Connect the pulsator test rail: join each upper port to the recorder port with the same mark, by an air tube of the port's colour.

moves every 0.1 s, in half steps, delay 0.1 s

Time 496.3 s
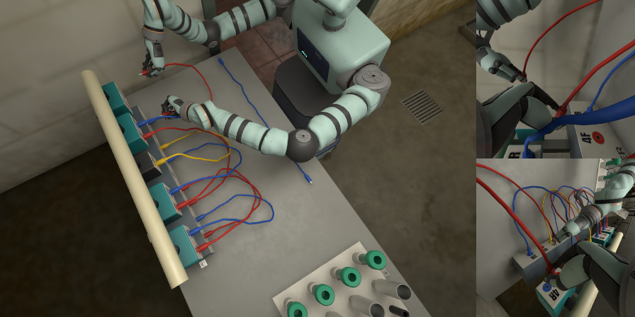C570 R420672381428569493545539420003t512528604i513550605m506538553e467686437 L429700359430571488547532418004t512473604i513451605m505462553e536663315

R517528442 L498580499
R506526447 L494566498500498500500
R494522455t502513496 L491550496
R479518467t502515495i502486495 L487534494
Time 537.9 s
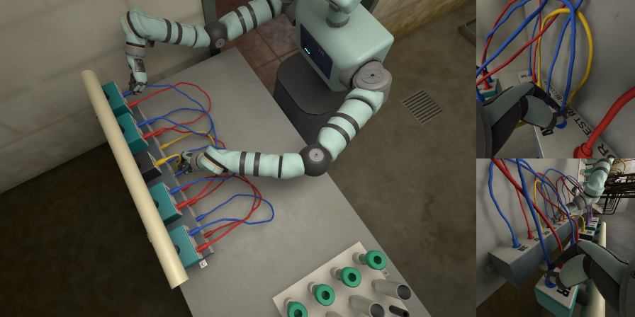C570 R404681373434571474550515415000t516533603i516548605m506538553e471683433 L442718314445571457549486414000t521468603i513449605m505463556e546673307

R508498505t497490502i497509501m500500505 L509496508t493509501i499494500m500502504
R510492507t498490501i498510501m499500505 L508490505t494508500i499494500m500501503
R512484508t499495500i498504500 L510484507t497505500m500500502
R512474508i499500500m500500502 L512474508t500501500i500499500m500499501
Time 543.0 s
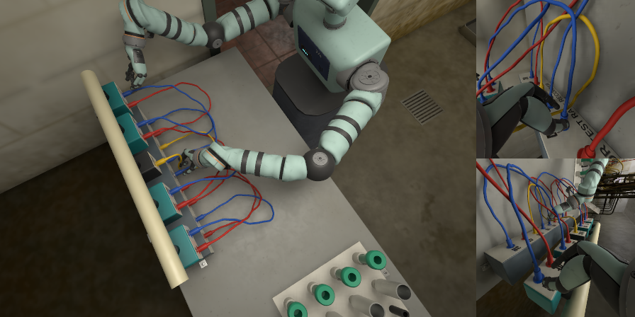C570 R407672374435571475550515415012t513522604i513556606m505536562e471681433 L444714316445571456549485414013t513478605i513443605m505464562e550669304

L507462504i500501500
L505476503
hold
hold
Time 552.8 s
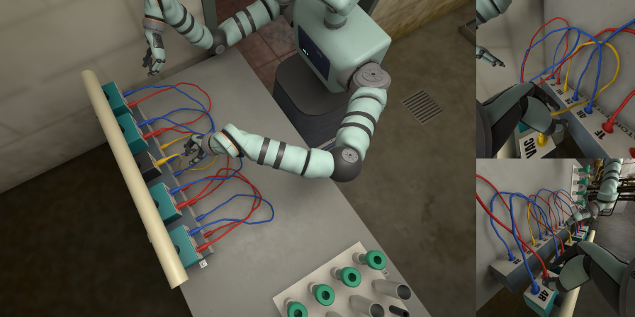C570 R422666384434571474549515414011t513522604i513556606m505536562e472689434 L456687317444571456549485414012t512478604i513444605m506463562e560654300

R503488502 L528404519
R506478499 L538412522
R509456494 L556428532e535456501
R512438489 L572446540e545462496
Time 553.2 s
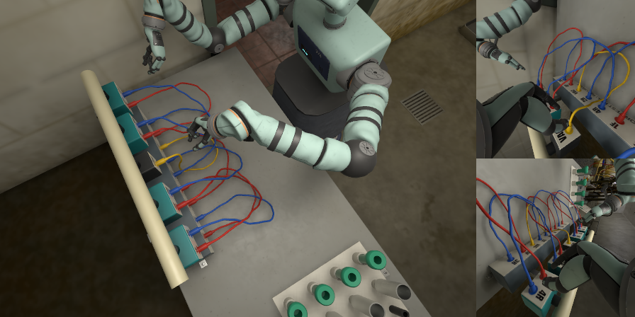C570 R423663383435571475550515414011t513522604i513556606m505536562e472687434 L463667321444571456549485414012t512478604i513444605m506463562e565645300

R515432488 L575460542
R513438487 L567472539
R507458493 L545482527
R504480498 L520492513
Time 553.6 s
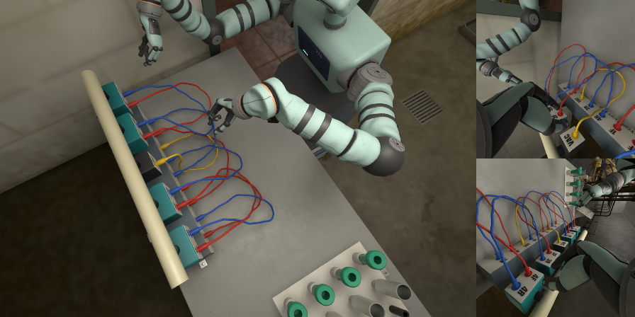C570 R425649380435571475550515415011t513522604i513556606m505536562e471674431 L479659329444570456549485414012t512478604i513444605m506463562e577638299

R502492501 L506496506
L502498504
hold
hold
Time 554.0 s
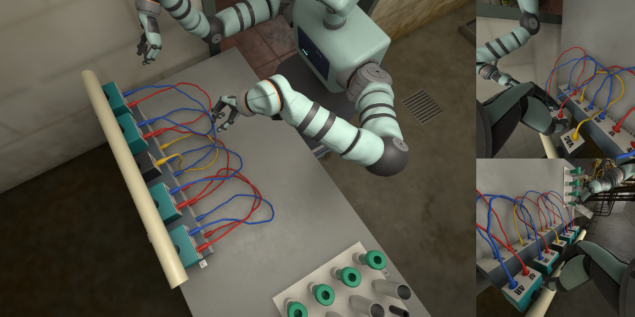C570 R425649379435571475550515414011t513522604i513556606m505536562e471673431 L479659330445571456549485414012t512478604i513444605m506463562e578637299

hold
hold
R502498504
L501498503
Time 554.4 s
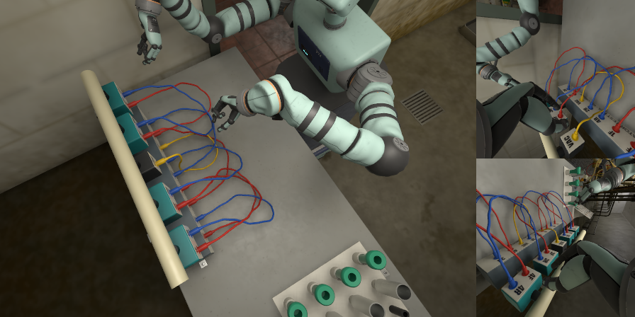C570 R425649379434571474550515414011t513522604i513556606m505536562e471673431 L479659330445571456549485414012t512478604i513444605m506463562e578637299

R502498504
L501496503
hold
hold
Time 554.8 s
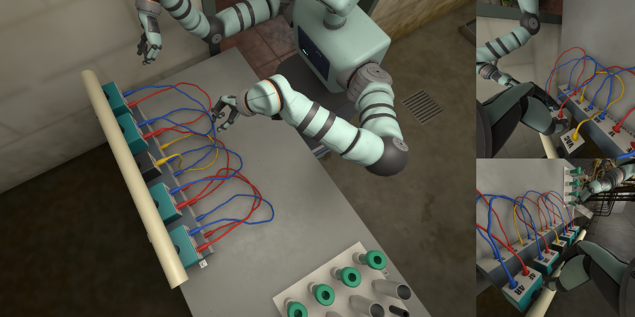C570 R425649379434571474550515414011t513522604i513556606m505536562e471673431 L479659330445571456549485414012t512478604i513444605m506463562e577637299

done
